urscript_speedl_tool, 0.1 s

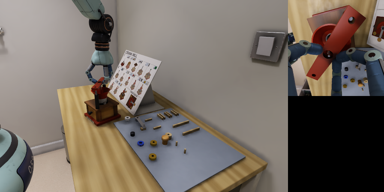R -179 254 743, -4 100 -1, 100 4 -2, 18, tips 0 -34 134, 6 6 132, -7 6 132. Base. Camera 428, 1 39 92, 100 -3 0

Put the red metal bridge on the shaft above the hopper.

speedl(in_tool([0.000, 0.001, 0.026, 0.11, -0.07, 0.00]), a=5)
rq_move(249)
set_thumb([0.000, 0.000, 0.000])
set_index([0.000, 0.000, 0.000])
set_middle([0.000, 0.000, 0.000])
set_base([0.000, 0.000, 0.00])
